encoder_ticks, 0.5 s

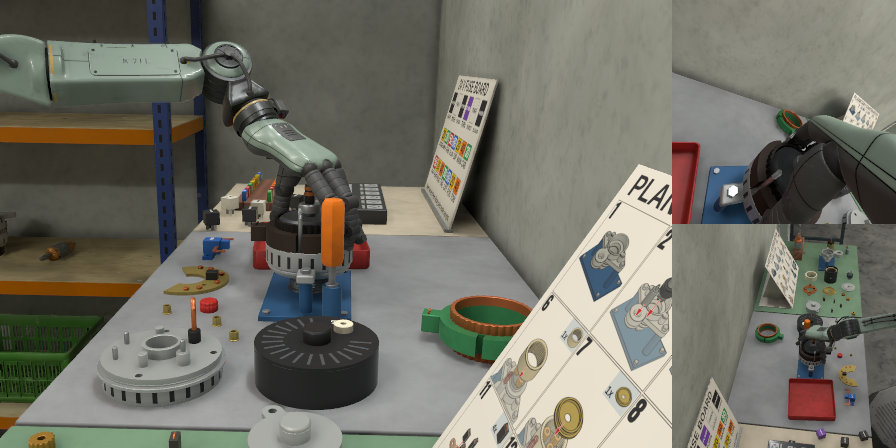R joints 6 10 81 -39 -69 66, 612 -173 92, 6 -10 -99, 42 -90 12, 115, tips 20 -13 147, 27 129 148, 5 124 150, -16 120 146. Torso joints 817. Base. Camera 238 -950 323, 45 86 -25, 89 -46 2
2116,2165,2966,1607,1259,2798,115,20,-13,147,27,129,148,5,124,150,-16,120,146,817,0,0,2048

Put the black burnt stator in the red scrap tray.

2110,2162,3000,1601,1231,2781,106,20,32,152,27,102,154,5,113,151,-16,116,146,818,0,0,2048
